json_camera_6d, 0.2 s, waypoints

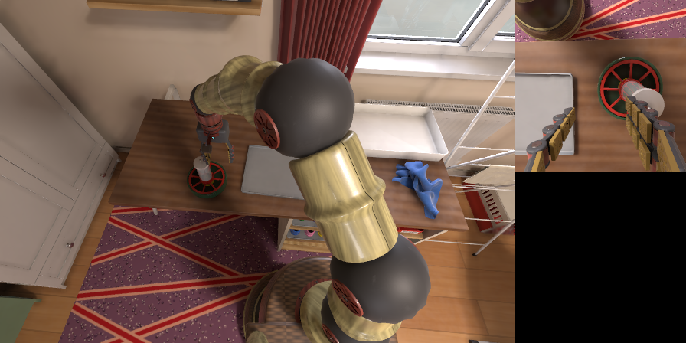R -138 -50 862, -1 50 86, -100 -6 2, 70. Camera 929, 0 -50 -86
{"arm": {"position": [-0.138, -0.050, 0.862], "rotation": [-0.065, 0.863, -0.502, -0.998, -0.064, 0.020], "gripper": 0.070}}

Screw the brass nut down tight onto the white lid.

{"arm": {"position": [-0.081, -0.040, 0.860], "rotation": [-0.121, 0.858, -0.500, -0.993, -0.107, 0.058], "gripper": 0.040}}
